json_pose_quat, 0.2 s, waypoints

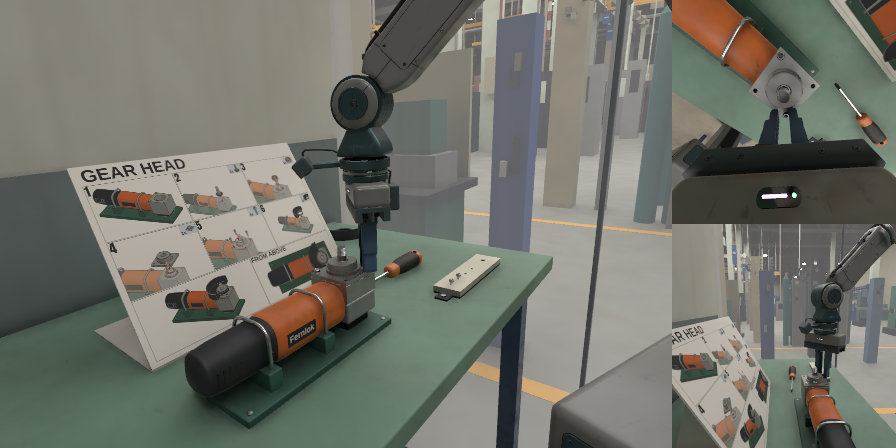R 466 211 104, 1 0 -100, 91 -41 1, 14. Base. Camera -13 522 313, 85 -46 -25, -49 -87 -6
{"arm": {"position": [0.466, 0.211, 0.104], "rotation": [0.003, 0.841, 0.541, 0.003], "gripper": 0.014}, "base": [0.000, 0.000, 0.000]}

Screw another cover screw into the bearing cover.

{"arm": {"position": [0.466, 0.201, 0.106], "rotation": [-0.001, 0.840, 0.542, -0.001], "gripper": 0.012}}
